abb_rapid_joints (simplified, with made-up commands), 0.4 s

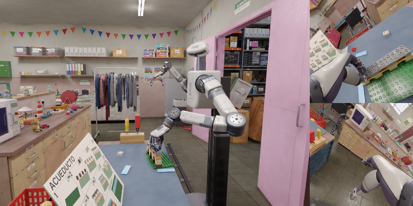R joints -44 73 89 122 92 -98 15, 336 -480 450, 0 0 -100, 100 0 0, 96, tips 15 -12 123, 21 106 124, 4 106 125, -13 107 122, -28 104 102. L joints -21 53 2 131 23 -69 47, 408 353 119, 3 0 -100, -97 -22 -3, 16, tips 16 -26 127, 23 -56 124, 6 -58 124, -10 -40 66, -21 -39 60. Torso joints 800. Base. Camera 491 1399 522, -7 -99 -13, -100 7 0
T_ROB_R: MoveAbsJ [-44.1,72.9,89.3,122.2,91.9,-98.0,15.2], v10, fine, tool0;
T_ROB_R: g_MoveTo 96.0;
T_ROB_R: Set_thumb [14.9,-12.0,123.1];
T_ROB_R: Set_index [21.1,105.6,124.2];
T_ROB_R: Set_middle [3.9,106.3,125.3];
T_ROB_R: Set_ring [-12.6,106.7,121.6];
T_ROB_R: Set_little [-28.2,104.4,102.2];
T_ROB_L: MoveAbsJ [-20.6,53.4,1.7,130.7,22.8,-68.6,47.5], v10, fine, tool0;
T_ROB_L: g_MoveTo 16.3;
T_ROB_L: Set_thumb [16.3,-25.7,126.7];
T_ROB_L: Set_index [23.3,-56.3,124.3];
T_ROB_L: Set_middle [6.2,-57.7,124.3];
T_ROB_L: Set_ring [-9.8,-40.1,66.1];
T_ROB_L: Set_little [-21.3,-39.2,59.8];
Set_torso [800.4];
Set_base [0.0,0.0,0.0];

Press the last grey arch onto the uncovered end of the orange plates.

T_ROB_R: MoveAbsJ [-44.1,73.7,89.3,122.2,92.0,-98.0,16.0], v10, fine, tool0;
T_ROB_L: MoveAbsJ [-20.6,52.7,0.2,128.4,22.7,-67.6,46.9], v40, fine, tool0;
T_ROB_L: g_MoveTo 16.4;
T_ROB_L: Set_thumb [15.2,-35.2,124.0];
T_ROB_L: Set_index [24.5,-62.9,126.7];
T_ROB_L: Set_middle [7.3,-65.7,128.4];
T_ROB_L: Set_little [-20.6,-39.3,59.2];
Set_torso [799.3];
Set_base [0.0,0.1,0.0];
